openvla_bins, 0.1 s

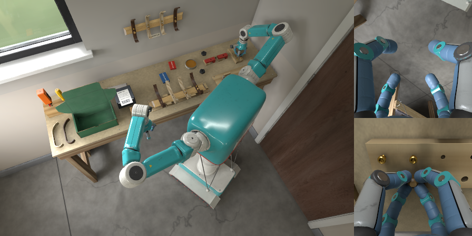R 465 -481 1788, -1 48 88, 37 -81 45, 10, tips 0 -12 123, 12 0 123, 0 12 123, -12 0 123. L -169 76 1278, -1 49 87, 90 -38 22, 56, tips 0 34 123, 35 0 123, 0 -35 123, -34 0 123. Base. Camera 1363, 1 -48 -88

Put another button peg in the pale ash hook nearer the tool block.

128 127 126 128 128 128 0 128 128 128 128 128 128 128 128 128 128 128 128 128 128 128 128 128 128 112 128 128 128 128 128 128 128 128 128 128 128 128 128 128 128
